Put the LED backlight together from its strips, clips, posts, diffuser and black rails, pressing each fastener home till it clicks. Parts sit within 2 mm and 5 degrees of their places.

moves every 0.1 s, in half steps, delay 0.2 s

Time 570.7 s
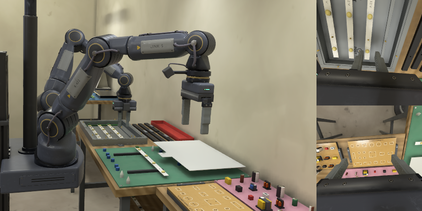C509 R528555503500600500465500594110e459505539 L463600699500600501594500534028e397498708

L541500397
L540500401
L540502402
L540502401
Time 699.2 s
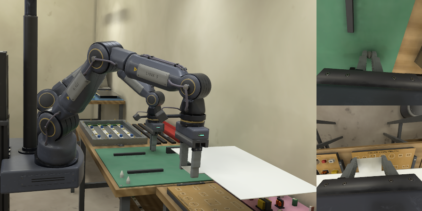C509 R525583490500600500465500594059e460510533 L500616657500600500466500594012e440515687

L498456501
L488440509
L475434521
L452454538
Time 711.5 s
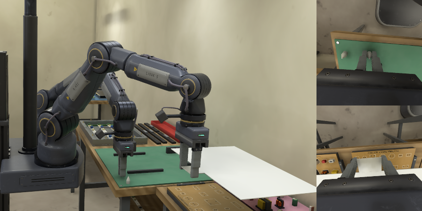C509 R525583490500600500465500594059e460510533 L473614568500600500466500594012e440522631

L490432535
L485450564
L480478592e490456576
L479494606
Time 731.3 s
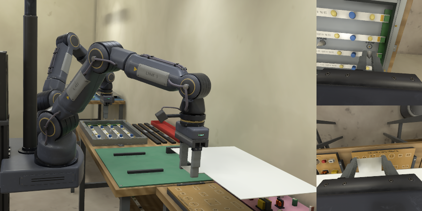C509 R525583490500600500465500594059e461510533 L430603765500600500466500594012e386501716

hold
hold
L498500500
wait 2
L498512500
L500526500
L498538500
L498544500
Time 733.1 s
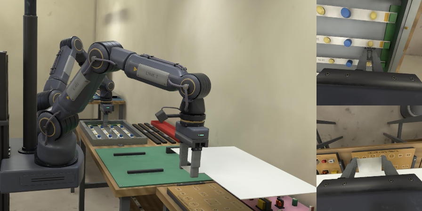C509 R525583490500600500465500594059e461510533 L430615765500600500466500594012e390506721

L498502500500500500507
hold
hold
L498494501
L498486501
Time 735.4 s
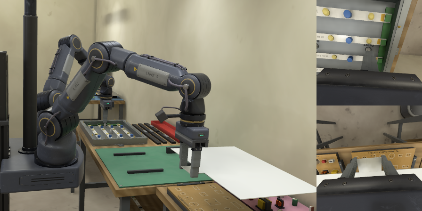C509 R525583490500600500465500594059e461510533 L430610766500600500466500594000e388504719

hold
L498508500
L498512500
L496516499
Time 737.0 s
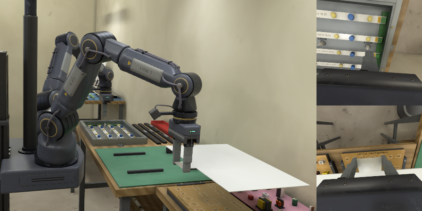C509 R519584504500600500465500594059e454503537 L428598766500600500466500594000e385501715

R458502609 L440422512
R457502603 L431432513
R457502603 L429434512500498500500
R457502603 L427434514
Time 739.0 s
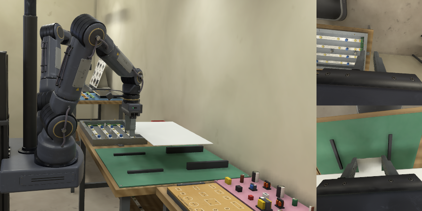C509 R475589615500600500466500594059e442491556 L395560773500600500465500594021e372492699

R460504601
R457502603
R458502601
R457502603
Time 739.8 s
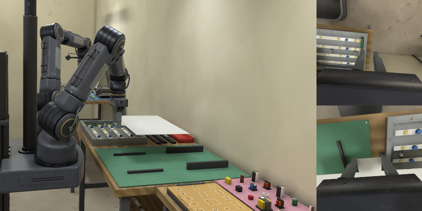C509 R456591663500600500466500594059e455497591 L395560773500600500465500594021e372492699

R439504592
R434504587
R429506584502500499500
R426506577e464538574
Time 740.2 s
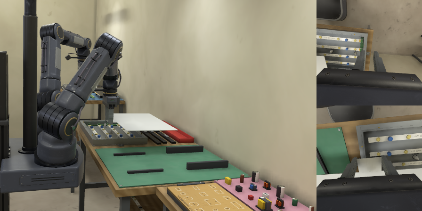C509 R444593685500600500466500594059e451503610 L395560773500600500465500594021e372491699

R421506574
R417508571
R414508568
R417506563
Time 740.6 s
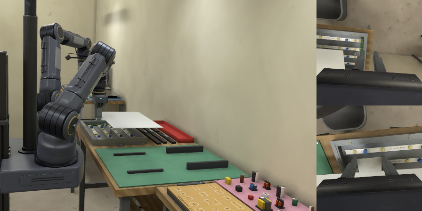C509 R430594700500600500466500594059e443511627 L395560773500600500465500594021e372492699

R428506553
R448504539
R468500523
R486498509
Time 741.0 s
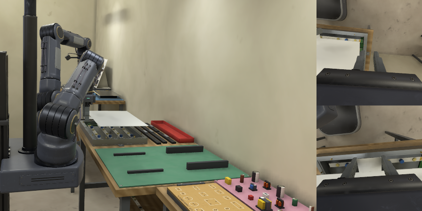C509 R412596714500600500466500594059e430521639 L395560773500600500465500594021e372492699

hold
hold
hold
hold
hold
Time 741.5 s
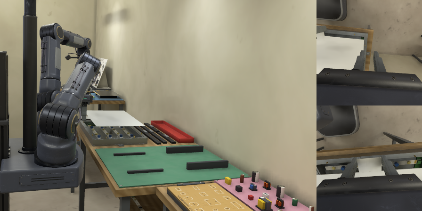C509 R408597717500600500466500594059e426524642 L395560773500600500465500594021e372492698

hold
R499498496 L499496496
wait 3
R500506498501500496500
R500516498501500494500
R501532496502500492500
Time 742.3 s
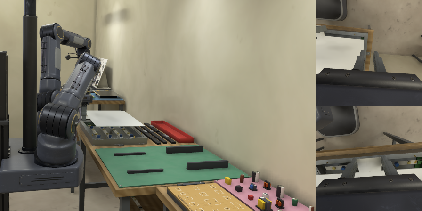C509 R408597717500600500466500594059e427524642 L395560773500600500465500594021e372491698

R500542498504500491500
R499542498504500491500
R499534498504500491500
R501528496
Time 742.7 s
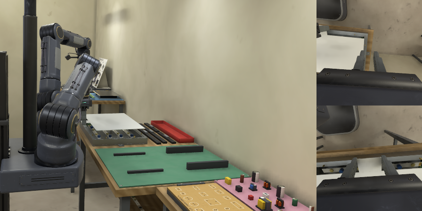C509 R408604717504600501466500594059e425525643 L395560773500600500465500594021e372492698

R500520498
R500516498
R500514498
R500508500
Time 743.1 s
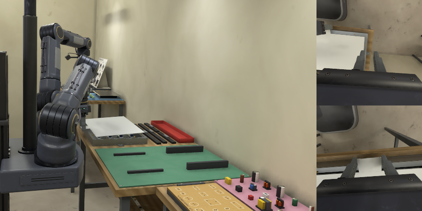C509 R408610717507600503466500594059e424526644 L395560773500600500465500594021e372491698

hold
R498506501
R497506503
R496506501
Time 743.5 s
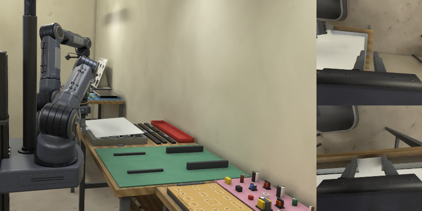C509 R408612717508600502466501594059e424527645 L395560773500600500465500594021e372491698

R497502497 L499498498
R493502494
R491502494
R495502495500500502500
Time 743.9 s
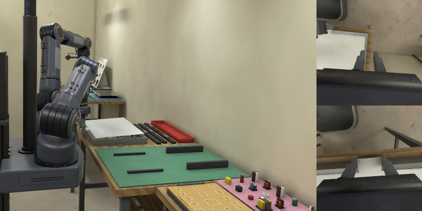C509 R408612717508600503466500594059e423527645 L395560773500600500465500594021e372492698

R497502495499500504500
R497500495499500504500
R497500495499500504500
R497500495499500504500
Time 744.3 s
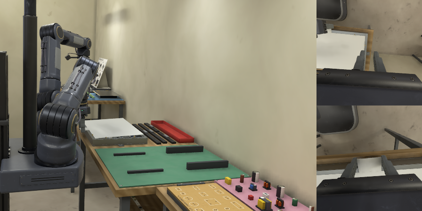C509 R407612717506600502466500594059e424527645 L395560773500600500465500594021e372492698

R497500495499500504500
hold
R497500497
hold
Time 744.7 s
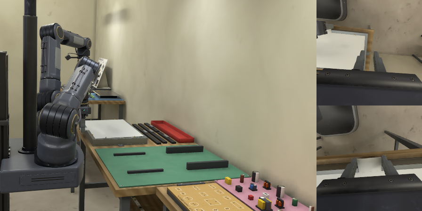C509 R407612717503600501466500594059e425528645 L395560773500600500465500594021e372492698

hold
R497502497500500502513
hold
hold
hold
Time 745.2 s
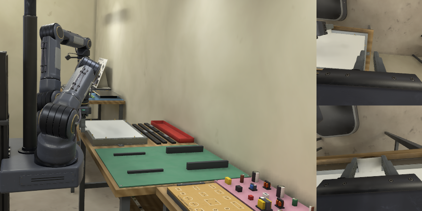C509 R407612717501600500466500594059e426528645 L395560773500600500465500594021e372492698

hold
hold
R500492498
R500486498
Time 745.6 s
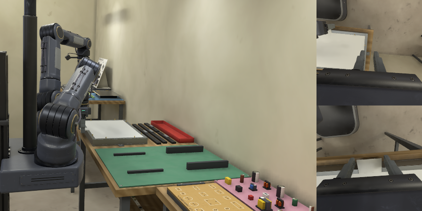C509 R406613717502600500466500594072e426529645 L395560773500600500465500594021e372492698

R499474498
R499460498
R513450487e516478483
R540448468
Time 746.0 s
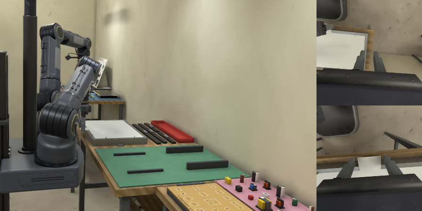C509 R407609717502600500466500594072e426527644 L395560773500600500465500594021e372492698

R562448455
R572444449500500502500
R571446443
R570450438
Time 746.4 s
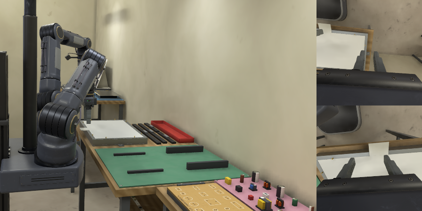C509 R416598710501600501466500594072e432519638 L395560773500600500465500594021e372492698

R566456431
R564460423
R558468413
R551478407e536464418
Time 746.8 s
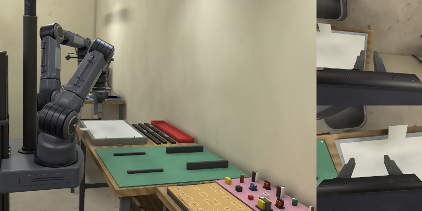C509 R431588697501600501465500594072e442508624 L395560773500600500465500594021e372492698

R545484406
R543486405
R543486405
R544488401
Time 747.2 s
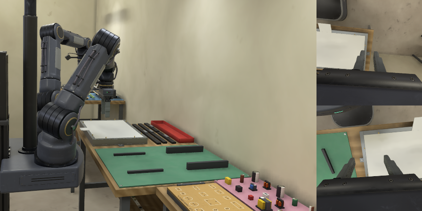C509 R443583677501600501465500594072e450500605 L395560773500600500465500594021e372492699

R544488401 L502498492
R544486401 L508498483
R541486403 L522498468
R542488401 L537498449
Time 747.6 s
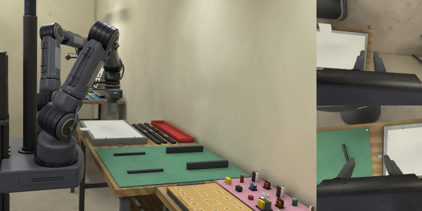C509 R451581659501600501466500594072e450494585 L395560773500600500465500594021e372491698

R544488401 L549498431
R543488403 L553496422
R543488403 L559498417
R544486401 L560498413
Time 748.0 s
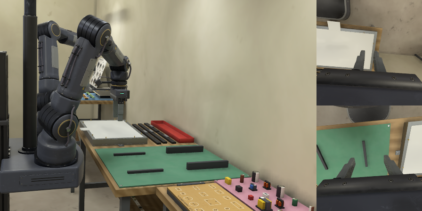C509 R462578635501600501465500594072e445491566 L404560761500600500465500594021e369490693

R543486403 L559498415
R541488403 L559498415
R541488407 L558498419498502500500
R539488413 L552498426
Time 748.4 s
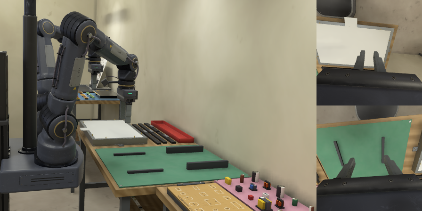C509 R471575615501600501465500594072e435490552 L417560743500600501465499594021e364489687

R531492429 L541500442
R519494453 L528500461
R510496476 L513500478
hold
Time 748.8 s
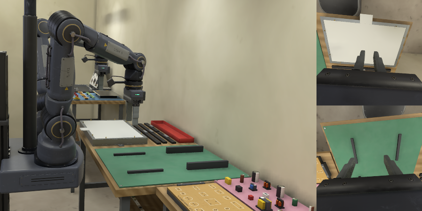C509 R479574598500600501466499594072e426490545 L427560729500600500466500594021e363489686

hold
hold
L500498500
hold
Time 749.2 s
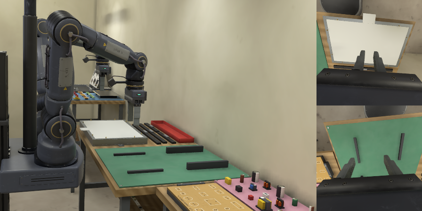C509 R480573596501600500465500594072e425490545 L429560727500600500466500594021e363489686

R500500502
hold
hold
hold
L504502501500504500500
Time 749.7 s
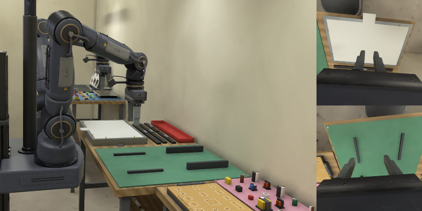C509 R480573597501600500466500594072e426490545 L429560727500600500466500594021e363489687

L510508502500510500500
L521516505500518500500
L531524507500524500500
L541530510500530500500
L544534513500534498500
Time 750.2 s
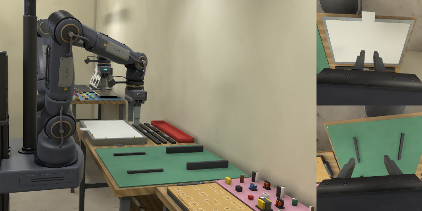C509 R480573597501600500466500594072e426490545 L431561728500600500473500596021e365489689

L546534513500536498500
L547532511502536500500
L547532511502536500500
L545532511500536498500e535518541
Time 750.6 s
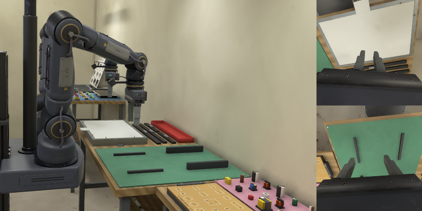C509 R480573597501600500466500594072e426490545 L441569731500600499497501600021e373491697

L545534511500536498500
L544534513500536498500
L545534511500536500500
L544532513500534500500
